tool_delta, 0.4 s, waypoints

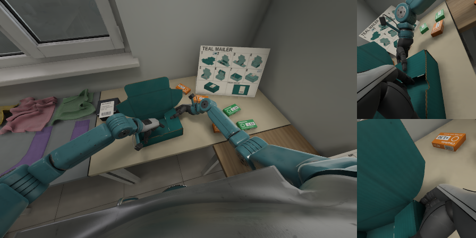R -37 568 421, -87 38 -31, -6 55 84, 51, tips 17 1 124, 15 90 126, 6 44 75. L -121 545 283, 1 100 1, -66 1 -75, 73, tips 15 13 123, 16 -106 124, 6 -43 74. Base. Head -13 56. Camera 617, 0 82 57, 100 0 0

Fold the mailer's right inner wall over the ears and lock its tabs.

R497500501501500498483t485517499i500500500m501500503 L523458510503500501501t499499500i500500500m500500500 B500500500
